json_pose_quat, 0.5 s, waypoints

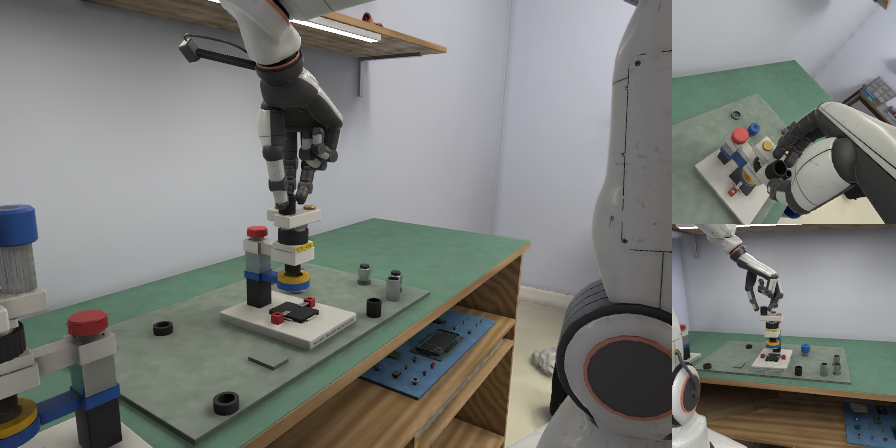R 543 93 248, 1 1 -100, 61 -79 0, 30, tips 21 41 177, 34 94 179, 9 91 177, -14 61 80, -31 59 72. Base. Camera -117 462 359, 80 -56 -21, -57 -82 1
{"arm": {"position": [0.543, 0.093, 0.248], "rotation": [0.002, -0.946, -0.325, -0.006], "gripper": 0.030, "thumb": [0.021, 0.041, 0.177], "index": [0.034, 0.094, 0.179], "middle": [0.009, 0.091, 0.177], "ring": [-0.014, 0.061, 0.080], "little": [-0.031, 0.059, 0.072]}, "base": [0.000, 0.000, 0.000]}

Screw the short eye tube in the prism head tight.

{"arm": {"position": [0.543, 0.090, 0.248], "rotation": [-0.004, -0.753, -0.658, -0.011], "gripper": 0.031, "thumb": [0.022, 0.041, 0.177], "middle": [0.009, 0.092, 0.178], "ring": [-0.014, 0.058, 0.090], "little": [-0.031, 0.056, 0.080]}}
